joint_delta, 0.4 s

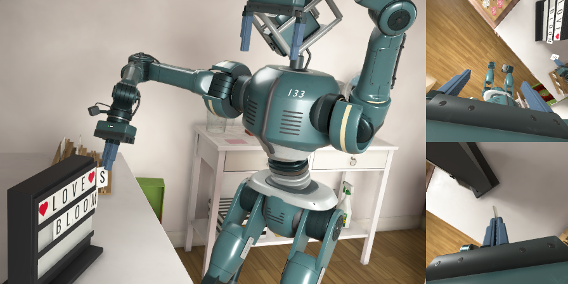R joints 110 79 -115 121 -100 60 -139, 445 -312 176, 40 16 -90, 11 -99 -12, 2. L joints 160 13 -132 68 -24 106 -143, 399 120 556, 0 0 -100, 0 -100 0, 110. Torso joints 386. Base. Camera 1288 646 637, -78 -56 -28, -61 79 11

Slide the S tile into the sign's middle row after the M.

R466369487455429393432498 L500499500498500502500500 T499 B500500500
